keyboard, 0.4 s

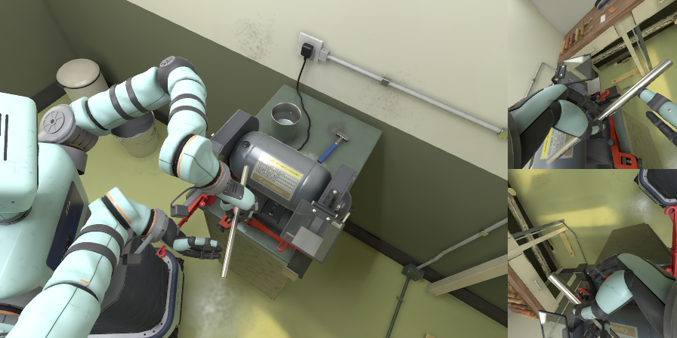R -58 618 186, 99 4 -12, -3 100 1, 52, tips 12 7 104, 18 72 105, 3 71 105. L -16 603 254, -9 100 -1, -99 -8 10, 5, tips 14 -30 104, 20 -47 106, 4 -49 105. Camera 842, 3 85 52, 100 -3 0

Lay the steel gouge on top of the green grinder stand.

R> s1 L> d7 r28 w56 k2 e5 l1 x5 index 0 1 -1
